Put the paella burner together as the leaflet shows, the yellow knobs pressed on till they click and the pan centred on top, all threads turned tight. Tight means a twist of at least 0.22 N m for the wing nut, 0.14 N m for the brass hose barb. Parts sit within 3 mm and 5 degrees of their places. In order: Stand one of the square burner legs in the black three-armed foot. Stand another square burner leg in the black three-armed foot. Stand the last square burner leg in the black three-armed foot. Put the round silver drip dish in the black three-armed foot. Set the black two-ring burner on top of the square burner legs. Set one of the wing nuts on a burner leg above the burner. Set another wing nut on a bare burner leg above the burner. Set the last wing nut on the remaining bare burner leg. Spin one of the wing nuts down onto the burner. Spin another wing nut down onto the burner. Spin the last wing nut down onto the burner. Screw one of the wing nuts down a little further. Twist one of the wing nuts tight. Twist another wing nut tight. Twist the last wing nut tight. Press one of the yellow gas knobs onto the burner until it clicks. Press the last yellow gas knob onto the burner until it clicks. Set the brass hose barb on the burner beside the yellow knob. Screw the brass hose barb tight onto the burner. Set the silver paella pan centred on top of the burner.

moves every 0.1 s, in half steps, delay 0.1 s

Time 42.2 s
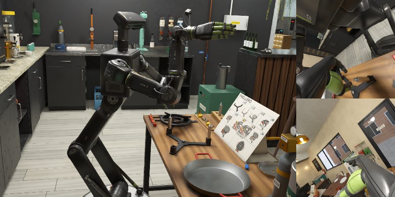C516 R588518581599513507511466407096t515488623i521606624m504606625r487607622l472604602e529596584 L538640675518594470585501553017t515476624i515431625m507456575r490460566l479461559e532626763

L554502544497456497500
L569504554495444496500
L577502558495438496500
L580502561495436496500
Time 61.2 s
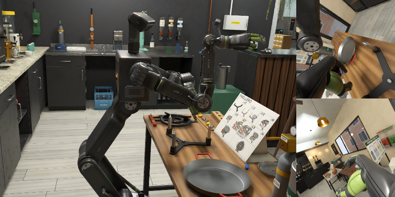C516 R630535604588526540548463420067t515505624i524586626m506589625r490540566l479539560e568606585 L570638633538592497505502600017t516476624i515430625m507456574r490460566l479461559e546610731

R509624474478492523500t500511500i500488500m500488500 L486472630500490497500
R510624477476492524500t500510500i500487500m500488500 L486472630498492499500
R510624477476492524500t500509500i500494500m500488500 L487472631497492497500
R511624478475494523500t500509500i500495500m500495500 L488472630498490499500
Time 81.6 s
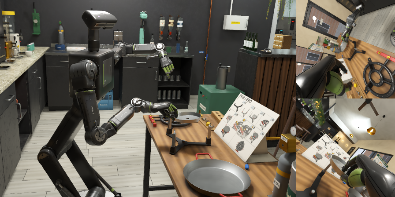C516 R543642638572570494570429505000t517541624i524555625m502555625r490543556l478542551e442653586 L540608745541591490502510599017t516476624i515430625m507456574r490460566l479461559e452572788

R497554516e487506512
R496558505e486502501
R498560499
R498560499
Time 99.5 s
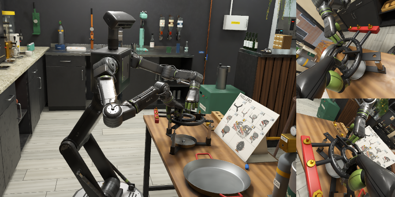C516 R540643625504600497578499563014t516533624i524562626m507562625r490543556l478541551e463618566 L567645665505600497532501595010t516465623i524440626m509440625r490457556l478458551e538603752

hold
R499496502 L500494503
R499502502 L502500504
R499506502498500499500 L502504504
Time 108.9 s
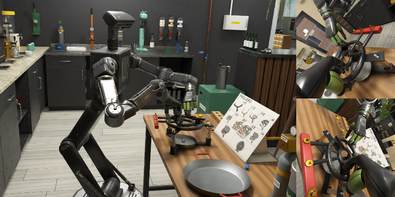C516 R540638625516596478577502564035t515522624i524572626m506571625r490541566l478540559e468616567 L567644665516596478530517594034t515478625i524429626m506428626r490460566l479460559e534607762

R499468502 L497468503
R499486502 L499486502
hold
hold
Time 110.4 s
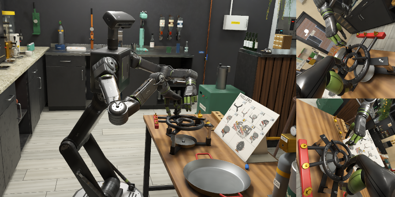C516 R540632625516596478577501564035t515522624i524572626m506571625r490541566l479539560e469615567 L568639665516596478529517594033t515477624i524429625m506429625r490460566l478461560e534606763

R477470432498482487500 L531524561492446493500t501488497i499505499m500505498r500500498l500500499
R472462413496478486500 L538528570491438492500t500503501i500498501m500499501r500500501l500500501
R471458401496476486500 L539528571488434492500t501491498i499505499m500505499r500500499l500500499
R471458399498476487500 L539526568487436494500t500504501i500498501m500499501r500500501l500500501
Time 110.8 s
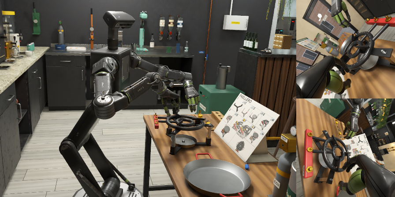C516 R536627612527594478568497573035t515522624i524572626m506571625r490541566l479539560e452603557 L575644677528594481494521598018t516467622i523434624m506434624r490460565l479461559e527608776

R474458404498476493500 L540526567487438497500t500493498i500504499m500504499r500499499l500500499
R478456409498476496500e435350508 L540524564489442498500t499507502i501499501m501499501r500500501l500500501
R477454404501476496500e452402516 L542528568487438500500
R474452396504476495500 L545530573486434504500m500498501
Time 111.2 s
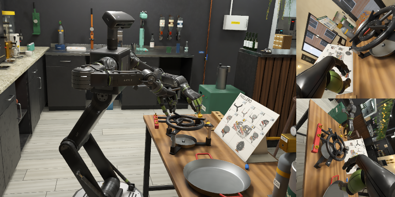C516 R530617588537592483552495585034t515522624i524572626m506571625r490541566l479539560e430565555 L585650693538592488449532580018t515468623i524435625m506435625r490460565l478461559e515618784

R473456403505476497500 L544528572485436508500
R474462411504476498500 L546528572487436510500
R479472432501480498500 L548528570487434515500
R486480459501486498500 L546530572489434519500
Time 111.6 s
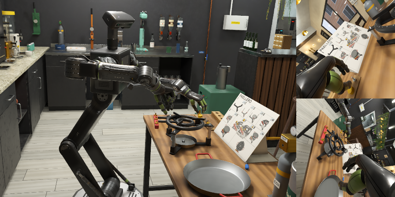C516 R526609570541591491539491592034t515522624i524572626m506571625r490541566l479539560e426564556 L593655706537593494420535549023t515472624i524434626m506434625r490460566l478461560e511625783

R492490482 L545528570489438522500
L543526569491440526500
L545524568492440530500
L543524563491442532500
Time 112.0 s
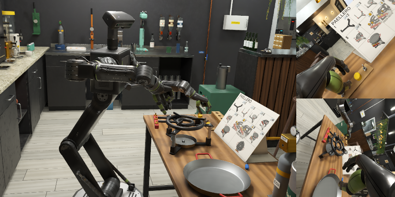C516 R525607564542590495533490594034t515522624i524572626m506571625r490541566l479539560e426565556 L603662721523597500403523505024t515472624i524434626m506434625r490460566l478461560e512629775

L537522553492450528500
L526516541495462522500
L512506523500480513500
L502500510500492506500
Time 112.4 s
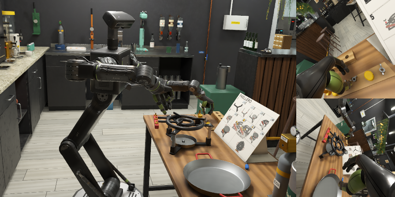C516 R525607564542591495533490594034t515522624i524572626m506571625r490541566l479539560e426565556 L611666732503600499405502469024t515472624i524434626m506434625r490460566l478461560e520627766

hold
hold
L501516496
L502536491
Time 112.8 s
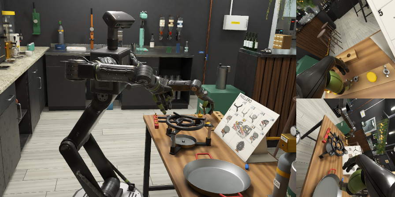C516 R524607564542591494533490594034t515522624i524572626m506571625r490541566l479539560e426565556 L611667733500600499406500465024t515472624i524434626m506434625r490460566l478461560e521626764

L501548493
L500548497
L499540502
L499530502
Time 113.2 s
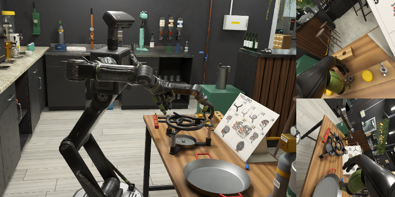C516 R525607564542591495533490594034t515522624i524572626m506571625r490541566l479539560e426565556 L612676732500600500406500466024t515472624i524434626m506434625r490460566l478461560e520629761

L497516503
hold
hold
Lt500494500i500506500m500505500
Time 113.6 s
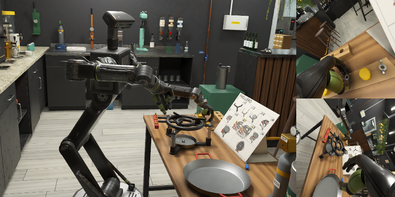C516 R524607564542591495533490594034t515522624i524572626m506571625r490541566l479539560e426565556 L612680732500600500406500466023t515472624i524434626m506434625r490460566l478461560e520630760

hold
Lt500494500i500506500m501500500
L499500502t500495500i500506500m500499500
Lt500495500i500506500
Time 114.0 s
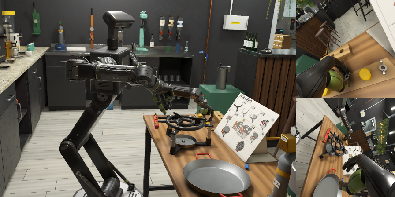C516 R525607564542591495533490594034t515522624i524572626m506571625r490541566l479539560e426565556 L612680732500600500406500466014t515467625i524440626m507435626r490460566l478461560e520630760

Lt500498499i499502499m500502499
Lt501491497i499504498m500505498r500500499l501500499
Lt502484494i498507497m500509497r500500497l501500497
Lt502480492i498510496m499510496
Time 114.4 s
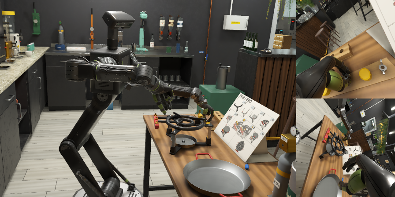C516 R525607564542591495533490594034t515522624i524572626m506571625r490541566l479539560e426565556 L612680732500600500406500466008t515463624i524442625m506438625r490460565l479461559e520630760

Lt502482493i498510496r500500497l501500497
Li498511496r500500497l501500497
Lm500510496r500500497
Lt501484494r500500497l500500498
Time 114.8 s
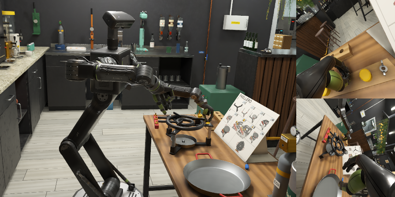C516 R525607564542591495533490594034t515522624i524572626m506571625r490541566l479539560e426565556 L612680732500600500406500466006t516462623i524444625m506438625r490460561l480461555e520630760

L499496502i498509497r500500497l500500498
L499484502e505492510
L499466502r499499498l500499498e505488512
L499448504
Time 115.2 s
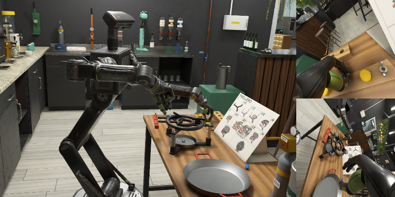C516 R525607564542591495533490594034t515522624i524572626m506571625r490541566l479539560e426565556 L612678732500600500406500466006t515462623i524445625m506438625r491460558l479461553e520629761

L499438502
L499444502t501483494i498508497r500499499l500499499
L499456502
L499476502500502500500
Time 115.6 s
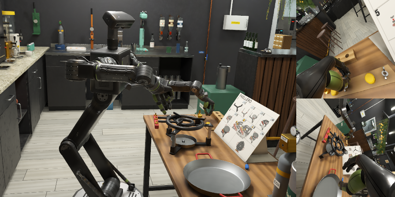C516 R525607564542591495533490594034t515522624i524572626m506571625r490541566l479539560e426565556 L612667732500600500406500466006t515462624i524445625m506438625r490459557l479459551e522626763

Lm500510496r500498499l500499499
hold
hold
B498497500
B494487500
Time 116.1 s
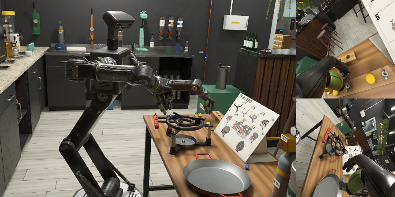C516 R525607564542591495533490594034t515522624i524572626m506571625r490541566l479539560e426565555 L612665732500600500406500466006t515462624i524445625m506438625r490457556l478458550e522626763

Lt500484493m499511495 B487473501
B481461501
B477453501
B476450501
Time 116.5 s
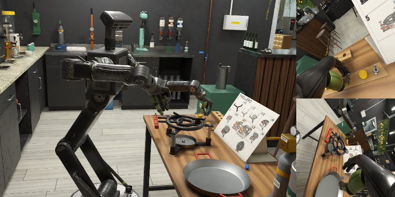C516 R517606554542591494533491594034t515522624i524572626m506571625r490541566l479539560e416564542 L604666721500600499406500466005t515462623i524445625m505438625r490457556l478458550e512626750

B477453501
B480461501
B486472500
B493486500
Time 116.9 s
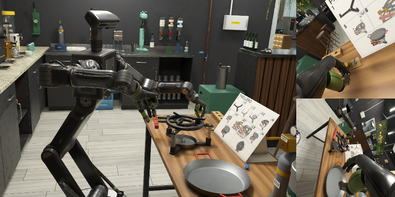C516 R505607536542590495533490594034t515522624i524572626m506571625r490541566l479539560e408565529 L591664705501600500406501466005t515462623i524445625m505438625r490457556l478458550e502626737

hold
hold
hold
hold
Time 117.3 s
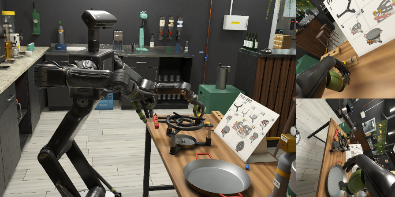C516 R504606536542591494533491594034t515522624i524572626m506571625r490541566l479539560e405565526 L590666704500600499406500466005t515462623i524445625m505438625r490457556l478458550e500626734

hold
hold
hold
L500500506
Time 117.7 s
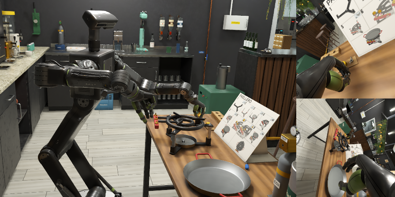C516 R503607534542591495533490594034t515522624i524572626m506571625r490541566l479539560e405565526 L589665702500600500406500466005t515462623i524445625m505438625r490457556l478458550e500626734

Lt500484495i498507497
L499498502
L494484489498502496500
L487468473498504490500
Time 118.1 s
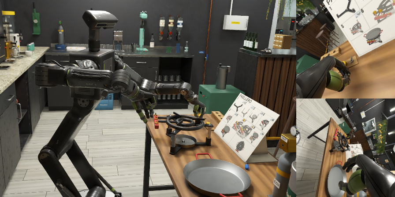C516 R503607535542591495533490594034t515522624i524572626m506571625r490541566l479539560e405565526 L590665703500600500406500466006t514463624i524446625m505438624r490457556l478458550e500626734

L478446455497508482500
L470428437497512476500
L466420426497514473500
L463416418495514472500
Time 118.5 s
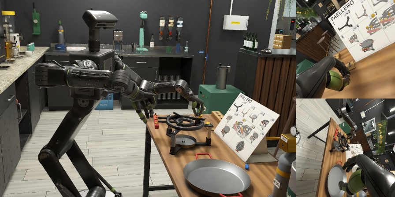C516 R503607534542591495533490594034t515522624i524572626m506571625r490541566l479539560e405565526 L586655693512599497405511471006t514463624i524446625m505438624r490457556l478458550e498628735

L459418412494516474500
L456422407494516476500t501483493i498506497m500512494e508502475
L455436403493518481500
L450446399493520486500
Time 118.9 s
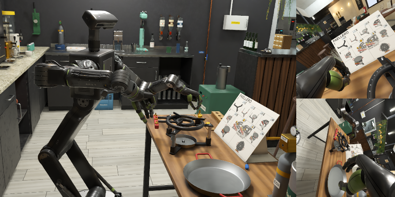C516 R503607534542591495533490594034t515522624i524572626m506571625r490541566l479539560e405565526 L578638674531595491406529482006t514463624i523446624m505438624r490457556l478458550e498629732

L447456396495520493500
L444460394498520499500e519494435
L440468392500522506500e522486429
L438476394505522512500e521482420
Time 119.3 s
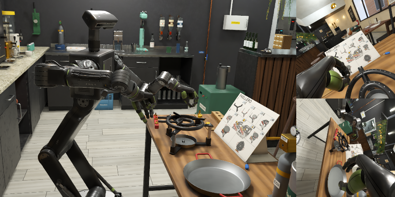C516 R503607534542591495533490594034t515522624i524572626m506571625r490541566l479539560e405565526 L567628651535592483406535494006t514463624i523445624m506439624r490457556l478458550e501629720

L438494394510522519500e517480409
L435512394516522524500e510478406
L436530400519520527500e503476408
L438542407521518528500e511460423
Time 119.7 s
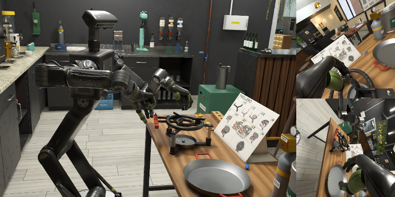C516 R503607534542591495533490594034t515522624i524572626m506571625r490541566l479539560e405565526 L554627627520597486403522512006t514463624i523445624m506439624r490457556l478458550e504625702

L451552428519514524500e519454450
L467552453514510517500e518462473
L481550476506506511500i499505499e512476489
L491544489e509488502
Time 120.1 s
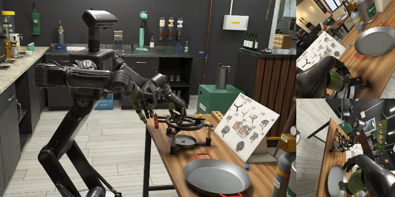C516 R503607534542591495533490594034t515522624i524572626m506571625r490541566l479539560e405565526 L542639610501600500403501524006t514463624i523445624m506439624r490457556l478458550e508616690

L496528499499502502500e505494504
L499510502e502498501
L500500503500500500500
hold
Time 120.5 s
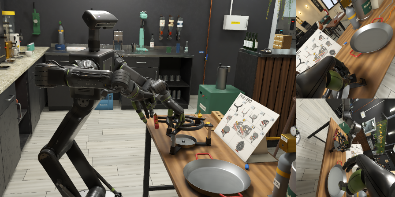C516 R503607535542591495533490594034t515522624i524572626m506571625r490541566l479539560e405565526 L541645610500600500403500525006t514463624i523445625m506439624r490457556l478458550e508616691

hold
L496502499497500497500
L493508496492500493500
L491510498492502493500
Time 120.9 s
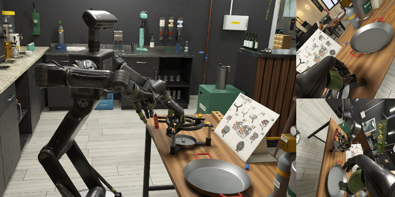C516 R503607534542591495533490594034t515522624i524572626m506571625r490541566l479539560e405565526 L541645609501600500403501525006t514463624i523445625m506439624r490457556l478458550e508616691

L494506500
L499504502498500499500
L502502504
L499500504
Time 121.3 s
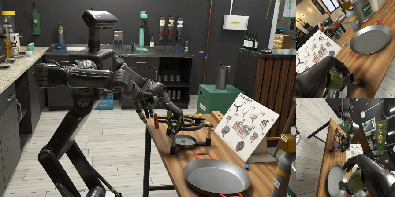C516 R503607535542591495533490594034t515522624i524572626m506571625r490541566l479539560e405565526 L541647609504600496403504526006t514463624i523445625m506439624r490457556l478458550e507618692

hold
L496498502
L496498499
hold
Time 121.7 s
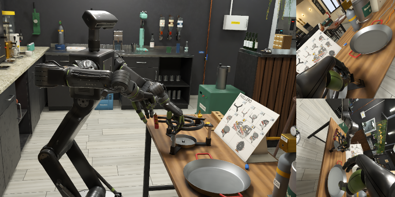C516 R503607534542591495533490594034t515522624i524572626m506571625r490541566l479539560e405565526 L541648609504600496403504526006t514463624i523445625m506439624r490457556l478458550e507618693

L500500500t500484494i499506497
L500502503
L499506504
L499506504
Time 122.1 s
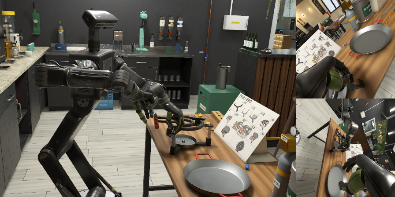C516 R503607534542591495533490594034t515522624i524572626m506571625r490541566l479539560e405565526 L541648608504600496403504526006t514463624i523445625m506439624r490457556l478458550e507619692

hold
hold
hold
hold
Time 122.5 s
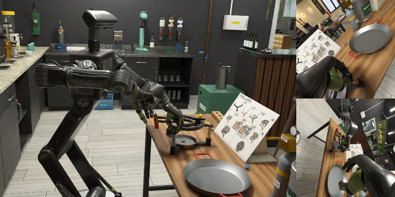C516 R503607534542591495533490594034t515522624i524572626m506571625r490541566l479539560e405565526 L541649608503600496403504526006t514463624i523445624m506438624r490457556l478458550e507619692

hold
hold
L499496504
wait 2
L499496504500520500500
L498496506500544500500
L499496507498566499500
L499496507498576499500t499488496i499504499m500509496e520482554
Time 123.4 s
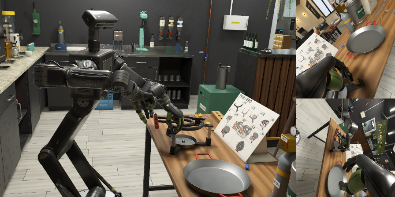C516 R503607534542591495533490594034t515522624i524572626m506571625r490541566l479539560e405565526 L540649609503600496408504540006t515463624i523445625m506439624r490457556l478458550e508619696

L499496507498572499500t500496499i500502500m500503499
L499496504497556500500t500501500i500499500m500499500
L500496503497532500500t499503500i500498499m500497500
Lt499505500i500496499m500495500
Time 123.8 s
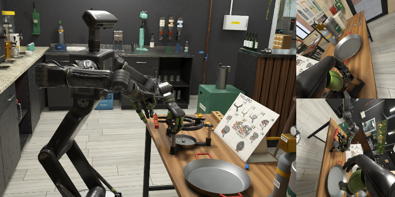C516 R503607535542591495533490594034t515522624i524572626m506571625r490541566l479539560e405565526 L540649609501600495438504578008t516464624i524443625m506438624r490457556l478458550e511616706

L497496503500504500500t499510500i500491500m500491501r500500503l500502503
Li500490500m500496501r500501504l500501503
L499498502500500500500t500505500i500494501m501500501r500502507l501502506
Lr500501504l501501503
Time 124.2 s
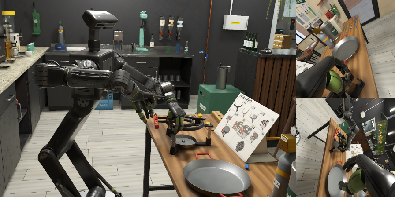C516 R503607534542591495533490594034t515522624i524572626m506571625r490541566l479539560e405565526 L541649610501600495443505582027t515474624i524433625m506431625r490458559l478460553e511615707

Lr500499503
L496496502r500500502l500500502
L496484502
L497468503r500500502
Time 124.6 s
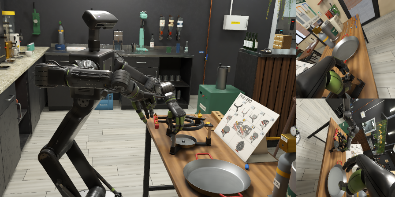C516 R503607534542591495533490594034t515522624i524572626m506571625r490541566l479539560e405565526 L540649610501600495442504582026t515474624i524432626m507433625r490459564l479461557e512615706

L497452503r500500502l500500502
L499444502r500501501
L499450502r500501501
L499460502
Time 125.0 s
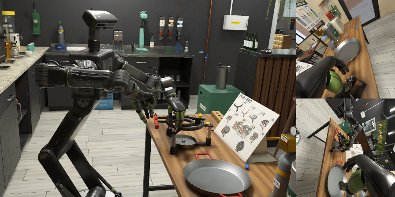C516 R503607535542591495533490594034t515522624i524572626m506571625r490541566l479539560e405565526 L540640610501600495442505582026t515474624i524432626m507433625r490459566l478461559e513611706

L497478503
hold
hold
hold
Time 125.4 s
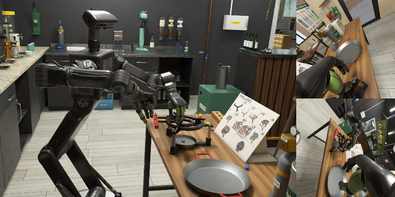C516 R503607534542591495533490594034t515522624i524572626m506571625r490541566l479539560e405565526 L540635609501600495442505582026t515474624i524432626m507433625r490460566l478461559e514609705

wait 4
B502502496
B509510483
L500500503 B520520466
L505500507 B530529451
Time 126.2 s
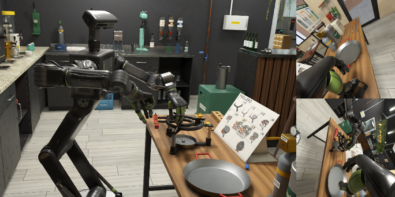C516 R502607534542590494534490593034t515522624i524572626m506571625r490541566l479539560e404565528 L540635608501600495444505583026t515474624i524432626m507433625r490460566l478461559e517609705

B536535441
B540539435
B540538434
B536534440
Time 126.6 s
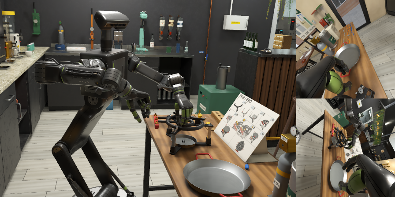C516 R498606534540591486552491585034t515522624i524572626m506571625r490541566l479539560e399565548 L550636600499600495461505592026t515474624i524432626m507433625r490460566l478461559e547609697

B529528451
R491498498 B519520467
B509509484
hold
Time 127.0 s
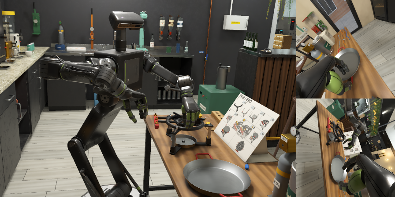C516 R495607533538591481562490578034t515522624i524572626m506571625r490541566l479539560e398565558 L554636592499600495473504596026t515474624i524432626m507433625r490460566l478461559e560609691

hold
hold
hold
hold
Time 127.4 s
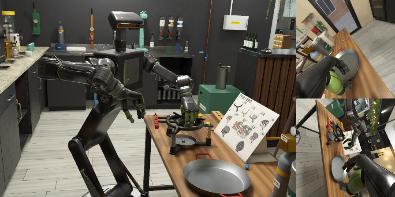C516 R492607533538590481562490578034t515522624i524572626m506571625r490541566l479539560e398565558 L552635591499600495473505596026t515474624i524432626m507433625r490460566l478461559e561609690

hold
hold
hold
L516496519497500497500t500498500i500502500m500501500
